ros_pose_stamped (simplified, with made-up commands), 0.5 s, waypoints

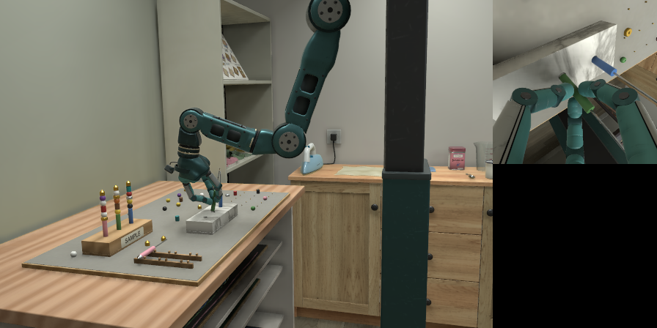R 412 27 90, -27 -47 -84, -62 -58 52, 9, tips 0 -11 151, 12 7 152, -12 7 152. Base. Camera -109 1277 405, 31 -94 -16, -95 -31 -3
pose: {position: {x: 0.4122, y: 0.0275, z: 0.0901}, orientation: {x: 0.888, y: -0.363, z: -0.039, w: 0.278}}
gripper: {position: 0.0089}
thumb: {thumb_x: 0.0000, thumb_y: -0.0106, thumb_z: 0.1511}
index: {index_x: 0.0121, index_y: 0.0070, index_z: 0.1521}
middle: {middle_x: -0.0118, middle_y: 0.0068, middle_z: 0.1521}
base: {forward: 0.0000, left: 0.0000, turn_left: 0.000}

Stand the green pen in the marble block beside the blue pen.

pose: {position: {x: 0.4101, y: 0.0272, z: 0.0867}, orientation: {x: 0.889, y: -0.363, z: -0.039, w: 0.278}}
gripper: {position: 0.0000}
thumb: {thumb_x: 0.0000, thumb_y: -0.0104, thumb_z: 0.1509}
index: {index_x: 0.0021, index_y: 0.0050, index_z: 0.1481}
middle: {middle_x: -0.0028, middle_y: 0.0048, middle_z: 0.1478}
